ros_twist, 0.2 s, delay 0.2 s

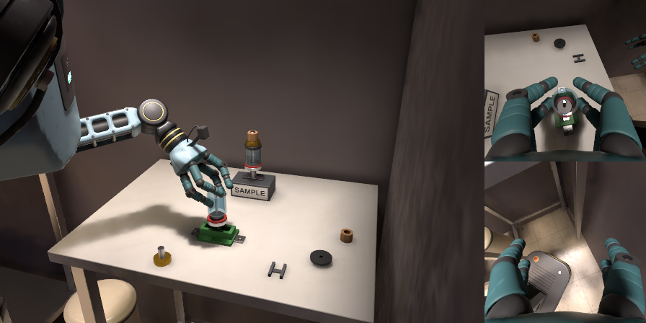R 280 -193 818, 49 38 -78, 46 -88 -14, 112, tips 19 -66 131, 19 66 131, -19 66 131, -19 -66 131. L 369 176 981, 47 -57 -67, -77 -63 0, 21, tips 19 19 131, 19 -18 131, -19 -25 132, -19 25 132. Base. Camera 139 -546 1401, 34 84 -42, 93 -38 -2

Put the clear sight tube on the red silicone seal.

right_twist: {linear: {x: 0.000, y: 0.000, z: 0.000}, angular: {x: 0.00, y: 0.00, z: 0.00}}
right_gripper: {position: 0.112}
right_thumb: {thumb_x: 0.000, thumb_y: 0.000, thumb_z: 0.000}
right_index: {index_x: 0.000, index_y: 0.000, index_z: 0.000}
right_middle: {middle_x: 0.000, middle_y: 0.000, middle_z: 0.000}
right_ring: {ring_x: 0.000, ring_y: 0.000, ring_z: 0.000}
left_twist: {linear: {x: 0.000, y: 0.000, z: -0.018}, angular: {x: 0.00, y: 0.00, z: 0.00}}
left_gripper: {position: 0.021}
left_thumb: {thumb_x: 0.000, thumb_y: 0.000, thumb_z: 0.000}
left_index: {index_x: 0.000, index_y: 0.000, index_z: 0.000}
left_middle: {middle_x: 0.000, middle_y: 0.000, middle_z: 0.000}
left_ring: {ring_x: 0.000, ring_y: 0.000, ring_z: 0.000}
cmd_vel: {linear: {x: 0.000, y: 0.000}, angular: {z: 0.00}}
